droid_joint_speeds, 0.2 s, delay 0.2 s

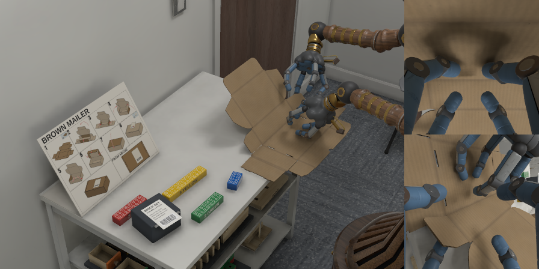R joints -15 23 10 56 48 -102 -48, 571 62 96, -40 73 -55, 67 64 37, 100, tips 0 -60 179, 60 0 179, 0 60 179, -62 -1 179. L joints 4 -26 -15 108 -26 -46 -14, 494 172 35, 63 12 -77, -67 59 -46, 49, tips 0 34 178, 35 0 179, 0 -34 179, -34 0 179. Torso joints 549. Base. Camera -700 1735 1445, 60 -53 -60, -67 -74 -1

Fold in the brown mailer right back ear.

[-0.18, -0.15, -0.03, 0.30, 0.11, 0.05, 0.24, 0.49, 0.000, 0.000, 0.000, 0.000, 0.000, 0.000, 0.000, 0.000, 0.000, 0.009, 0.007, -0.003, 0.00, 0.00, 0.00, 0.00, 0.00, 0.00, 0.00, 0.68, 0.000, 0.000, 0.000, 0.000, 0.000, 0.000, 0.000, 0.000, 0.000, 0.000, 0.000, 0.000, 0.000, 0.000, 0.000, 0.00]
